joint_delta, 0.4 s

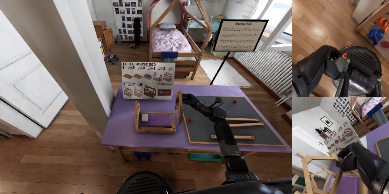R joints 5 25 13 86 106 -56 9, 485 -273 949, 19 98 -6, 98 -20 -2, 16, tips 16 35 125, 22 62 128, 4 70 125, -13 57 121, -28 73 109. L joints -33 19 -3 71 56 -31 36, 68 258 510, -6 -76 -65, -42 -57 71, 60, tips 15 -9 124, 21 -84 126, 4 -84 125, -12 -85 122, -28 -87 109. Torso joints 345. Base. Head -8 46. Camera 73 -12 1437, 68 -10 -73, -14 -99 0

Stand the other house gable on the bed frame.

R510472507455536468446485t501516494i500490498m500500500r501495498l501500500 L500500500500501500499501t500500500i500500500m500500500r500500500 B500500500
